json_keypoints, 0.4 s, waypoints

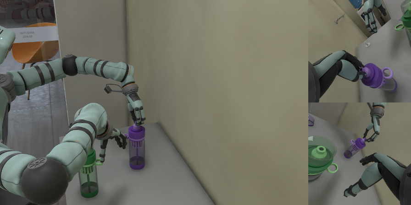R 448 -149 1006, 0 0 -100, 78 63 0, 81, tips 13 -10 103, 18 89 104, 4 90 105. L 576 20 1010, 3 -8 -100, -29 95 -8, 7, tips 11 -30 104, 18 -50 105, 3 -49 104. Base. Camera 302 -1028 1606, 28 86 -43, 95 -31 1
{"right": {"points": [447.4, -149.8, 1126.1, 408.5, -180.9, 1005.8, 486.7, -117.6, 1006.3], "thumb": [13.0, -10.0, 102.8], "index": [17.6, 89.4, 104.1], "middle": [3.7, 89.5, 105.0]}, "left": {"points": [573.2, 29.8, 1129.7, 572.4, 33.4, 1009.0, 580.3, 7.3, 1011.3], "thumb": [11.4, -29.6, 103.8], "index": [17.5, -50.0, 104.9], "middle": [3.1, -49.2, 104.0]}, "base": [0.0, 0.0, 0.000]}

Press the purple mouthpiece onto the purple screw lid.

{"right": {"points": [448.9, -149.8, 1125.7, 409.9, -180.9, 1005.6, 488.1, -117.6, 1005.9], "thumb": [12.9, -10.8, 102.7], "index": [17.6, 89.5, 104.2], "middle": [3.8, 89.3, 104.8]}, "left": {"points": [574.5, 29.4, 1128.2, 572.9, 33.5, 1007.5, 580.8, 7.4, 1009.6], "thumb": [11.4, -28.6, 103.8], "index": [17.7, -51.1, 104.9], "middle": [3.0, -50.2, 104.1]}, "base": [0.2, 0.0, 0.000]}
